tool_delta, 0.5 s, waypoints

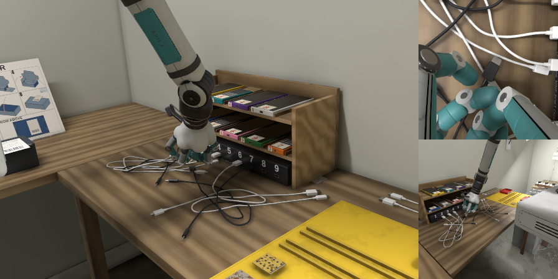R -71 427 997, -12 90 43, 97 20 -16, 22, tips 0 -30 133, -21 7 91, 9 10 130, 14 0 116, 10 -10 116. Base. Camera 459, -2 34 94, 100 7 0

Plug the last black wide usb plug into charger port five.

R502500533497492500496t500501500i501500502m496496495r499495495l502505495 B500500500
